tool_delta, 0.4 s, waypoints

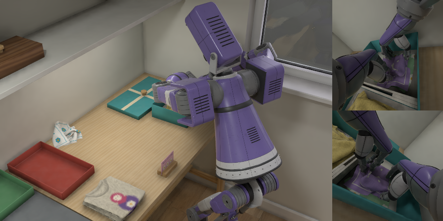R 208 1248 2065, -3 100 2, -84 -3 54, 50, tips 15 14 124, 21 79 125, 4 80 125, -12 80 121. L 159 1243 2006, 17 98 5, 10 4 -99, 0, tips 15 -37 125, 21 -51 126, 5 -51 126, -13 -47 122. Base. Camera 1281, 0 55 83, 100 0 0

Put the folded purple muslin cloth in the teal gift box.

R502500501500500500488t500506500i500493500m500493500r500493500 L500500500t504463482i498522490m500510494r500500500 B500500500
